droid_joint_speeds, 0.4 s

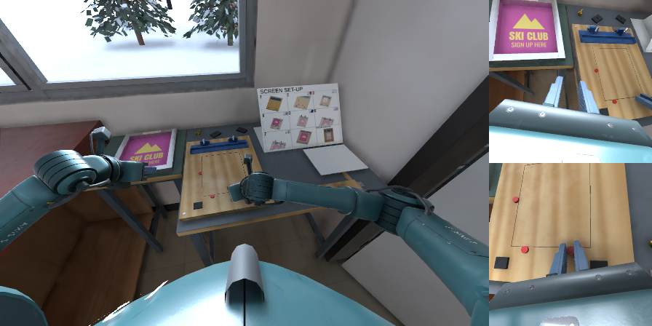R joints 57 23 -82 107 -155 73 62, 479 16 37, 58 25 -78, 40 -92 0, 14. L joints 10 60 -10 133 -139 74 38, 462 298 152, 72 -7 -70, -9 -100 1, 31. Torso joints 373. Base. Head 0 43. Camera 112 0 507, 73 0 -68, 0 -100 0

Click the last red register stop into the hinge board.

[0.00, 0.00, 0.00, 0.00, 0.00, 0.00, 0.00, 0.78, 0.00, 0.00, 0.00, 0.00, 0.00, 0.00, 0.00, 0.72, 0.000, 0.000, 0.000, 0.000, 0.00, 0.00]
